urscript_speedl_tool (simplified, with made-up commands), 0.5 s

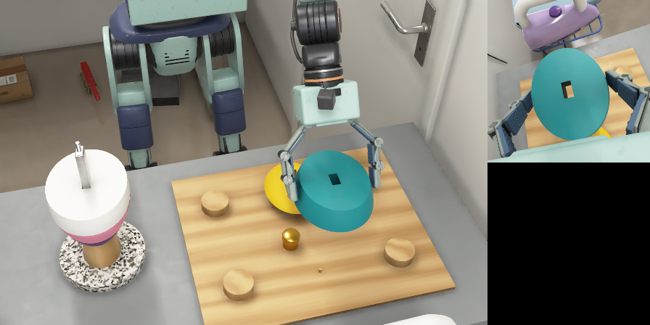R 156 869 787, 12 82 -56, -98 0 -21, 131. Base. Camera 1065, 0 71 70, 100 0 0

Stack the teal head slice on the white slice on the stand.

speedl(in_tool([0.035, 0.204, -0.125, -0.01, 0.00, 0.03]), a=5)
rq_move(30)
set_base([0.000, 0.000, 0.000])
